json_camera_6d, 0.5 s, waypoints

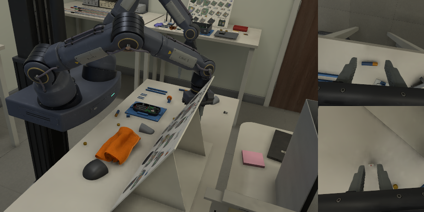R 142 52 1104, -7 87 49, -93 12 -34, 24. L 135 -145 1385, -7 87 49, 96 20 -22, 56. Base. Camera 1413, 7 -87 -49
{"right": {"position": [0.142, 0.052, 1.104], "rotation": [0.358, 0.480, -0.801, -0.931, 0.119, -0.345], "gripper": 0.024}, "left": {"position": [0.135, -0.145, 1.385], "rotation": [0.285, -0.453, 0.845, 0.956, 0.200, -0.215], "gripper": 0.056}, "base": [0.000, 0.000, 0.000]}

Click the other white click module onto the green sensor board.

{"right": {"position": [0.141, 0.069, 1.113], "rotation": [0.349, 0.482, -0.804, -0.935, 0.117, -0.336], "gripper": 0.024}, "left": {"position": [0.135, -0.145, 1.385], "rotation": [0.285, -0.452, 0.845, 0.956, 0.201, -0.215], "gripper": 0.056}, "base": [0.000, 0.000, 0.000]}
